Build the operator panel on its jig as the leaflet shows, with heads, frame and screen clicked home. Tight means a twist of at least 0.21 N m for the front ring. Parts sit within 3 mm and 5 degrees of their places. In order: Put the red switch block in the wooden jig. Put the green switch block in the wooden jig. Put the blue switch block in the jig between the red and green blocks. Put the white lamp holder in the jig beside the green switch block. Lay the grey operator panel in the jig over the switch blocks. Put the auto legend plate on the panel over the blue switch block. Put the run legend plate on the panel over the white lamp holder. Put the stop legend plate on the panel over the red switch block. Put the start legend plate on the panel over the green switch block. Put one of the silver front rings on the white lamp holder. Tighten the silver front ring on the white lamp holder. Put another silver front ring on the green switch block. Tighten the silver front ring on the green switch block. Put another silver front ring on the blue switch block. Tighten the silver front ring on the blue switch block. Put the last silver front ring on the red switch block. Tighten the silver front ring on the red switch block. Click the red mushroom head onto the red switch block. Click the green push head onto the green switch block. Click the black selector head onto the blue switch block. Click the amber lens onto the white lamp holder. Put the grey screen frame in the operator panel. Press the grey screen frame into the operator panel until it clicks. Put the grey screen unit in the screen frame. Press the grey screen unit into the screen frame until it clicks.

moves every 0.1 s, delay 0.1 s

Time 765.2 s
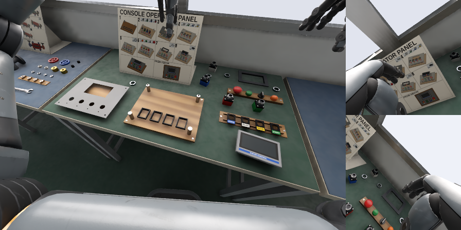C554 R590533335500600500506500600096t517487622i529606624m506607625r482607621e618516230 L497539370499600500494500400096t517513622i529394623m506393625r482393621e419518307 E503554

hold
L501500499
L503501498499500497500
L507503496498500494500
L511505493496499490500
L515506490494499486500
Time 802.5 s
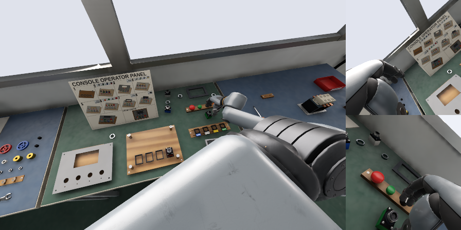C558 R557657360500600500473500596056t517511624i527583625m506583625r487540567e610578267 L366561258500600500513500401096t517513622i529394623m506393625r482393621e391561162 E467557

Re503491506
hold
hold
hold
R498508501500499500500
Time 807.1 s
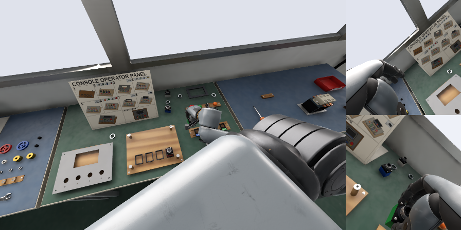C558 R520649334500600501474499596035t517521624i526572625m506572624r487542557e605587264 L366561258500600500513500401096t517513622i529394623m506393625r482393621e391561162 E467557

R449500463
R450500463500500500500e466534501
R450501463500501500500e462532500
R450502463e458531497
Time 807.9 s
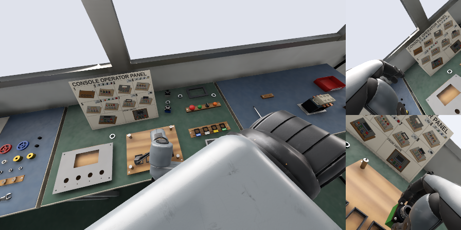C558 R479650304501600501476499597035t517521624i526572625m506572624r487542557e572616262 L366561258500600500513500401096t517513622i529394623m506393625r482393621e392561162 E467557

R472522478
R485522488
R494519495
R499511499499500500500
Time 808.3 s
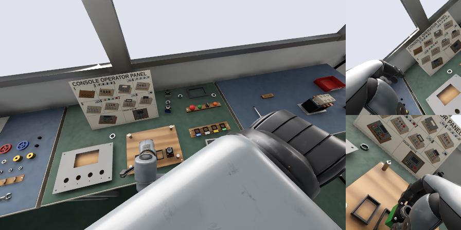C558 R465659294500600501477499597035t517521624i526572625m506572624r487542557e561619260 L366561258500600500513500401096t517513622i529394623m506393625r482393621e392561163 E467557

hold
hold
hold
hold
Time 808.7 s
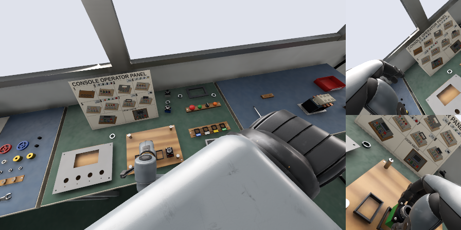C558 R465661294500600500477500597035t517521624i526572625m506572624r487542557e560619260 L366561258500600500513500401096t517513622i529394623m506393625r482393621e392561162 E467557

hold
R501500501
hold
hold
hold
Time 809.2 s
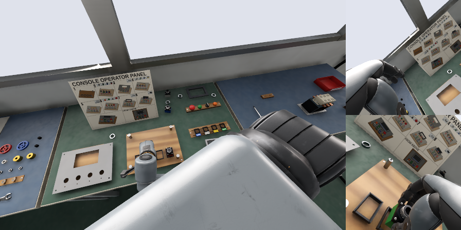C558 R465661294500600500477500597035t517521624i526572625m506572624r487542557e561619260 L366561258500600500513500401096t517513622i529394623m506393625r482393621e392561162 E467557

R501502498500500501500
R501504497499499502500
R501506498499499502500
R500506500
R500506500
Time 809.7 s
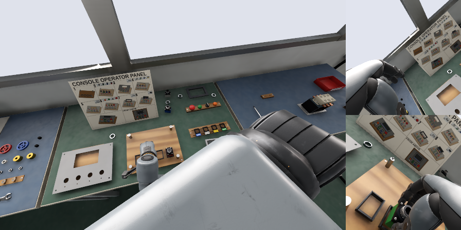C558 R465663294498600499476500597035t517521624i526572625m506572624r487542557e562619260 L366561258500600500513500401096t517513622i529394623m506393625r482393621e392561162 E467557

R499505500
R500505500
R500504500
R500504500
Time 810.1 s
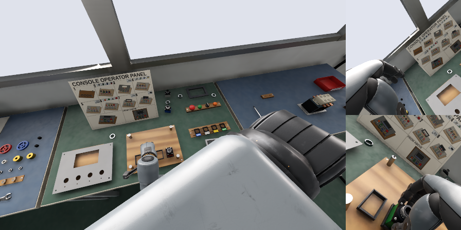C558 R465665294498600499476500597035t517521624i526572625m506572624r487542557e562619260 L366561258500600500513500401096t517513622i529394623m506393625r482393621e392561162 E467557

R500503500t502515497i499492498m500493498r500501500
Rt501505499i500497499m500498499
Rt500499500i500501500m500501500r500499500
Rt500499500i500501500m500501500r500499500
Rt500499500i500502500m500502500
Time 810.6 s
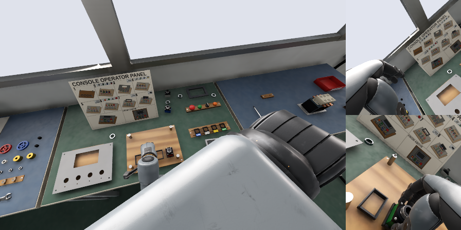C558 R465666294498600500477500597036t517520623i526572625m506572624r486543557e562619260 L366561258500600500513500401096t517513622i529394623m506393625r482393621e391561162 E467557

Rt500498500i500502500m500502500
Rt500495500i501506500m500506500r500500502
Rt500495500i501506500m500506500r500499505
Rr500498506
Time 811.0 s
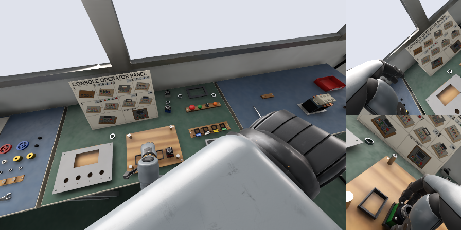C558 R465666294498600499476500597043t517516624i526576625m506576624r487542557e562619260 L366561258500600500513500401096t517513622i529394623m506393625r482393621e392561162 E467557

Rt500499500r500499506
Rr500500504
Rr500500503
Rr500500502
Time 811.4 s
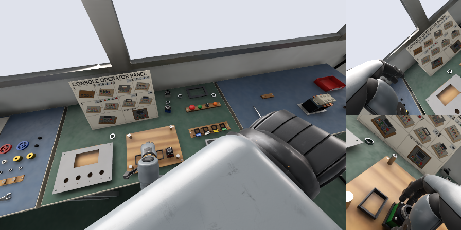C558 R465666294498600499476500597050t517513624i527580625m506580624r487540565e562619260 L366561258500600500513500401096t517513622i529394623m506393625r482393621e392561162 E467557

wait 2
R500493500
R500486501
R501479504500498500500
R503476510500494500500t500497500i500503500m500503500e506498511
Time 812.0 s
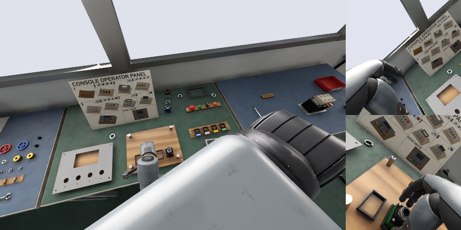C558 R465663294498600499476500597050t517513624i527580625m506580624r487540567e562619260 L366561258500600500513500401096t517513622i529394623m506393625r482393621e392561162 E467557

R507480523500489500500
R512487537500484500500
R517491551500479500500
R519493559500475500500
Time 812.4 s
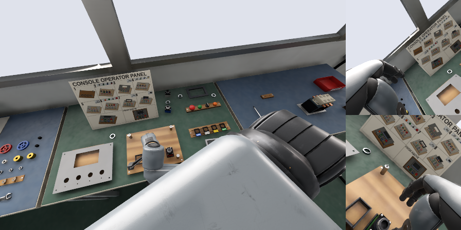C558 R468655303498600499461500592055t517511624i527583625m506583624r487540567e568617268 L366561258500600500513500401096t517513622i529394623m506393625r482393621e392561163 E467557

R520494562500474500500e533472552
R520495563500474500500e531465554
R520495563500474500500e526459553
R520496563500475500500e520453552
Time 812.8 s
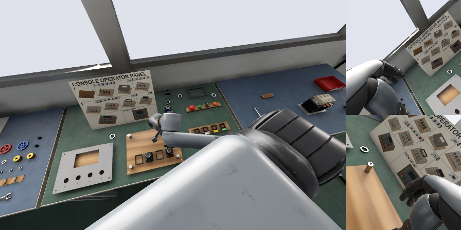C558 R476653329499600499429500570056t517511624i527583625m506583624r487540567e582606289 L366561258500600500513500401096t517513622i529394623m506393625r482393621e391561162 E467557

R520497564500475500500e512450551
R520499563500475501500e503450547
R519502558500477501500e495459539
R517505549500481500500e488474529
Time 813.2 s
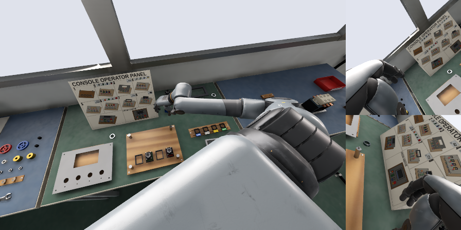C558 R485652355500600500407500538056t517511624i527583625m506583624r487540567e587585311 L366561258500600500513500401096t517513622i529394623m506393625r482393621e391561162 E467557

R511509533500486500500e487489518
R506511518500490500500
R503509506500495500500
hold
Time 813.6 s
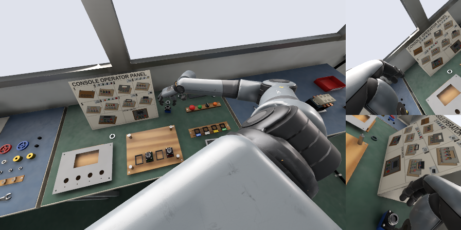C558 R490656371500600500401500515056t517511624i527583625m506583624r487540567e582578320 L366561258500600500513500401096t517513622i529394623m506393625r482393621e392561162 E467557

R501501500
hold
R500502500
R498509500
